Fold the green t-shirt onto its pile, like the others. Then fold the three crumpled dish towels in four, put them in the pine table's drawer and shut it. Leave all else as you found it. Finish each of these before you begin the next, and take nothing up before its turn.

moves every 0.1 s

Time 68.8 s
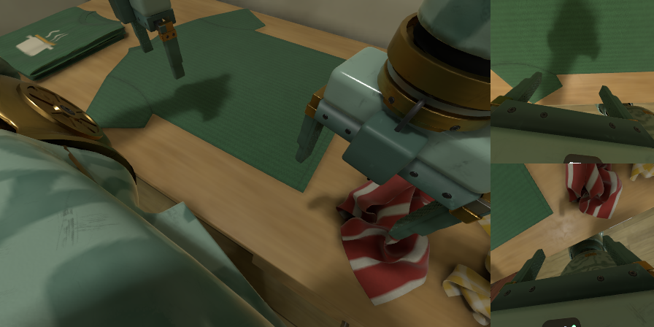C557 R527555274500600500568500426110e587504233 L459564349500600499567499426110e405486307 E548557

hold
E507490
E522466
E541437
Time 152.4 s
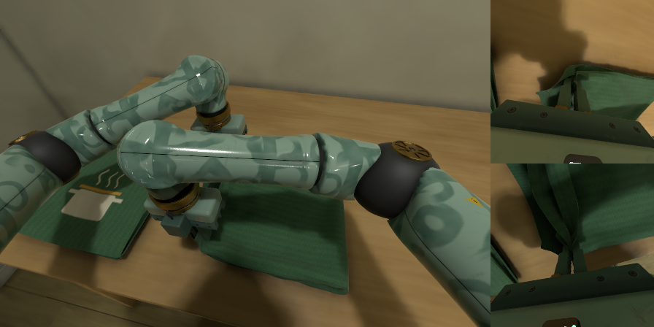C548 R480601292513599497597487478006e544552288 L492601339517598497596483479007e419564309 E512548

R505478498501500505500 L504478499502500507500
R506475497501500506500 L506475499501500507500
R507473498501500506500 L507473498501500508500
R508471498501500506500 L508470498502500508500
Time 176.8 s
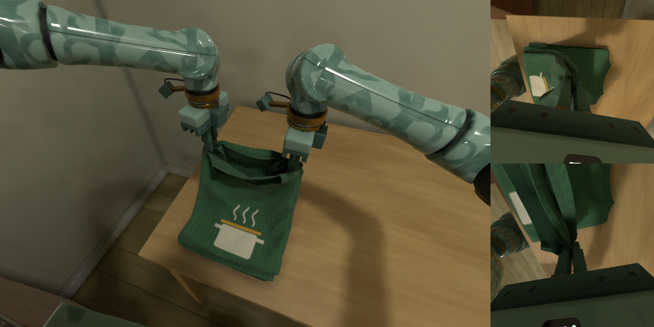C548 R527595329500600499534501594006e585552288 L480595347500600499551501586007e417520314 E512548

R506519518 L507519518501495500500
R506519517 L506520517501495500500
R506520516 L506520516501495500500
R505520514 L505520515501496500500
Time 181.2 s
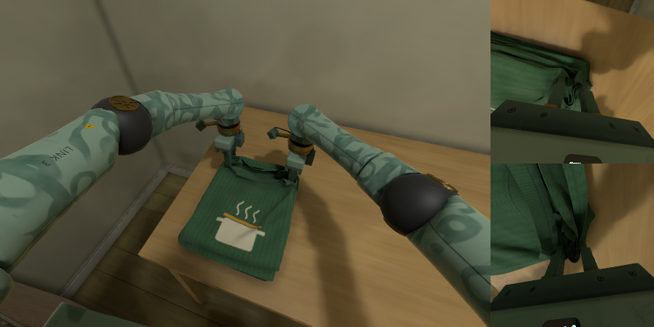C548 R537635355500600498534502594028e562568289 L489635372500600498534501594028e450555318 E512548

R502500506506500498500 L502499506506500498500
R503499509508500498500 L503499509508500498500
R504499511510500497500 L504499511510500497500
R505499514511500496500 L505499513511500496500
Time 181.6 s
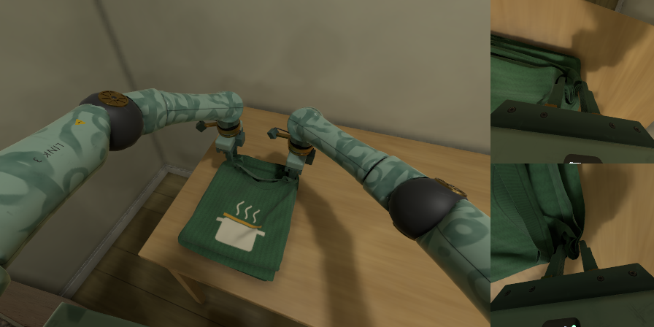C548 R538635359504599511534489593028e565570288 L490635377504599511534488593028e446553318 E512548

R505498514511499496500 L505498514511500495500
R504498512510499496500 L504498513509500496500
R504497509507500497500 L503497509507500498500
R503494505 L502494505
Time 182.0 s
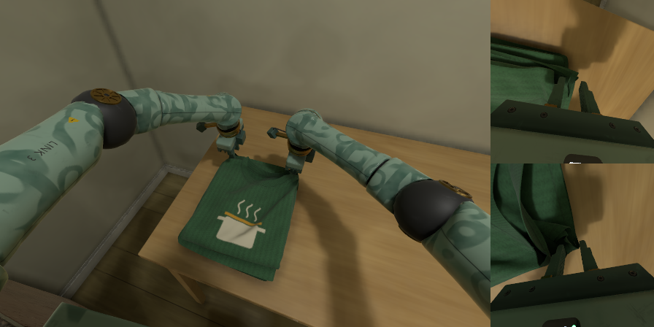C548 R540634364508597522533476591028e568570287 L492634381508597522533476591028e444552319 E512548

R501490502 L501490502e499491502
R500486501 L500486501e498488502
R501483501 L500483500
R500482501 L500482500
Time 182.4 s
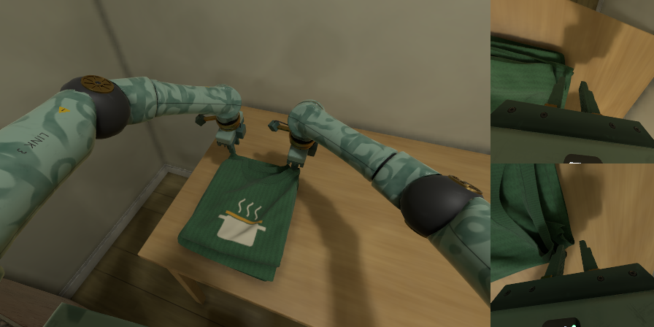C548 R540628364509597523533476591028e569568288 L492628382508597523533476591028e443547319 E512548

R499483499 L500483499
R499485497 L499486497499500500500
R498487493498500501500 L497487493498500500500
R496489488497500501500 L496488488497500501500
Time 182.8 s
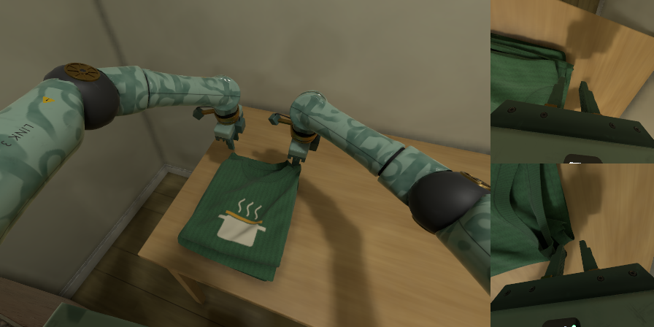C548 R539622362508597521533478592028e572566288 L491622380508597521533477591028e440543320 E512548

R494489484496500501500 L495488484496500501500
R493489480495500502500 L494490480495500502500
R492490477494500502500 L492490477494500502500
R491491474493500502500 L491491474493500502500
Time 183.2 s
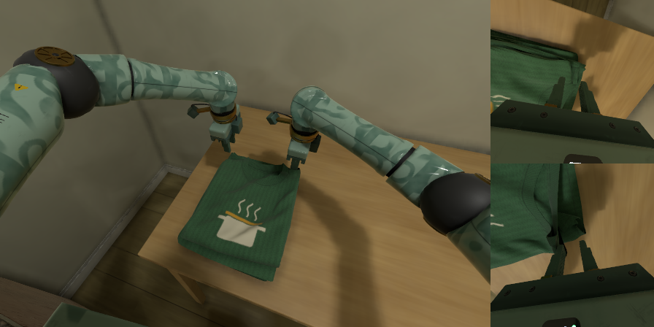C548 R536618354505599514533485593028e576566287 L488618371506599514534485593028e434538320 E512548

R492493477494500502500 L492492477494500502500
R495496486 L495495486
hold
hold
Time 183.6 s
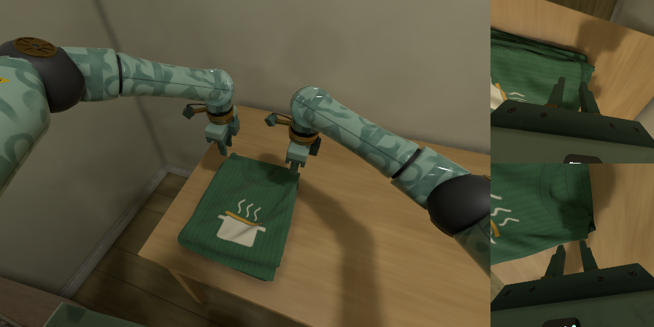C548 R535616349504599511534489594028e578566287 L487616367504599510534489593028e431535319 E512548

hold
hold
hold
R512497491499508501500 L492497494499507500500
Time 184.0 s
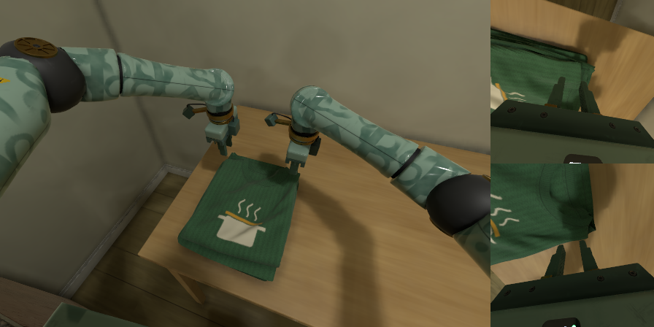C548 R535616348504599510535489593028e578566287 L486616366504599510535489593028e431535319 E512548

R525494482499515501503 L483495488499514501503e479493496
R531493478499517501500 L478493486499517501500e474491494
R531493477498518501500 L478492486499518500500
R531493478498518501500 L477493486498518501500
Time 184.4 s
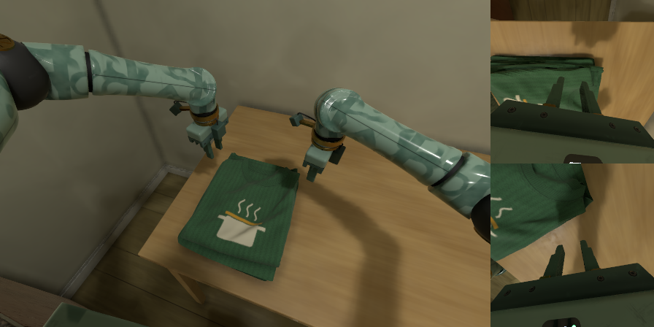C548 R548614340505600508557491581031e591566282 L477614361505600507558491581031e421533317 E512548

R531493478498518500500 L478494486498517501500
R531493478498518500500 L479494486499517501500
R531493477499518501503 L478493486499517501503
R531493477499518501500 L478493486499518501500
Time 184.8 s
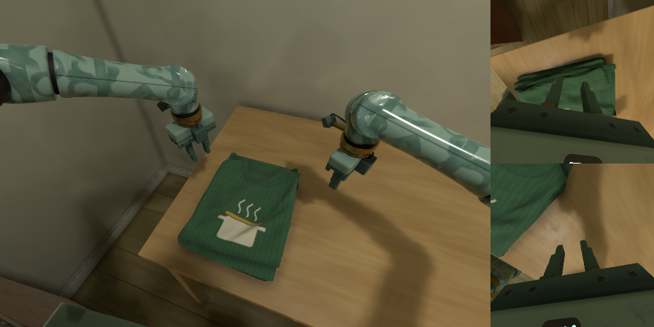C548 R561611330505600505577493564034e604562275 L468611355506600505577493564034e410532313 E512548

R531493478498518501500 L478494486499518501500
R531493478498518501500 L478494486499517501500
R531493478499518501500 L478493486499517502500
R531493478499518501500 L478493486499517502500
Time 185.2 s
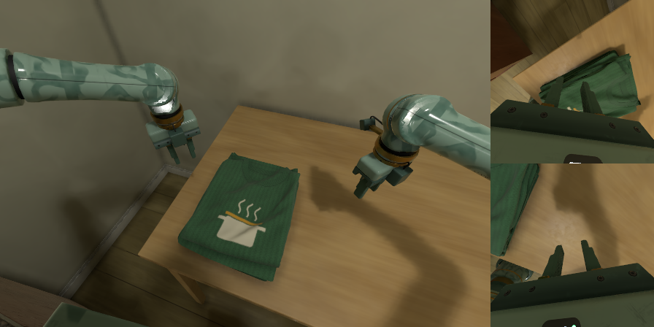C548 R574608321505600503591495542034e616558265 L458608350505600503591495542034e400531308 E512548

R531493478499517501500 L478493486499517502503
R530493478499517502503 L478494486499518501500
R530493478499518502500 L478494487499518501504
R530493478499518501500 L477493487499517502500
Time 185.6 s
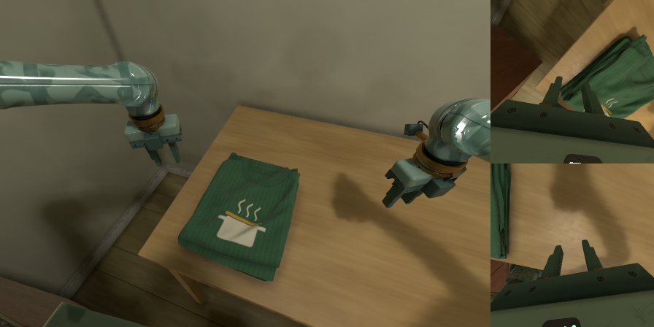C548 R587605312503600501599497517037e625554253 L449606344503600501599496517038e391532302 E512548

R530493478500517501500 L478493486499517502500
R530493478500517501500 L478494486499517502500
R531494478499518501503 L478494486500517501500
R531494479499518501500 L478493487500517501503
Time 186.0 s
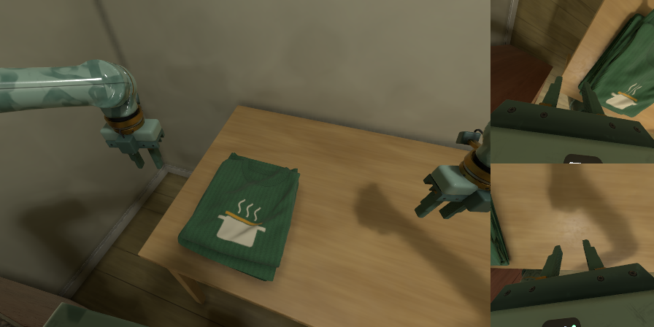C548 R598603304501600500600499494040e632550240 L440603339502600500600498494038e383532295 E512548

R528494480500516501500 L479494488500516502500
R517496487500510501500 L487496492500510501500
R506498495
hold
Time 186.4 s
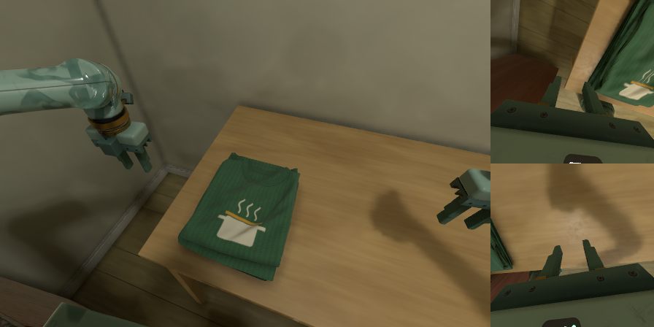C548 R605601299500600500598500479040e634548232 L435602336501600501598499479041e379533290 E512548

R500500501 L500501500499500501500
hold
L500499499500500500500
hold
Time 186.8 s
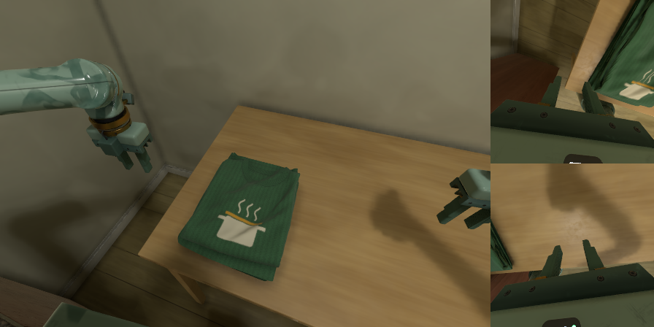C548 R605601299500600500598500479040e634548232 L435602336500600500598500479041e379533291 E512548

B500499500
B499495500
L500500500 B499491499
B499488499
